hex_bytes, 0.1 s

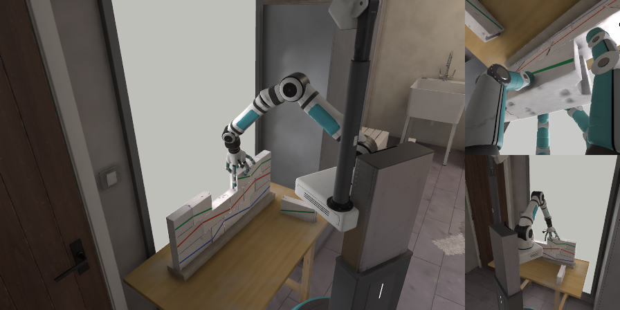R 18 839 1477, 17 96 23, -79 0 61, 45, tips 0 -32 146, 89 -29 145, 17 24 145, -17 25 145, -89 -29 145. Base. Camera 1141, -1 45 89, 100 3 0

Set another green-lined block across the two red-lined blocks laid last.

800800800800800800CC280078D82680080080081885081A7E985081A800800800800800800
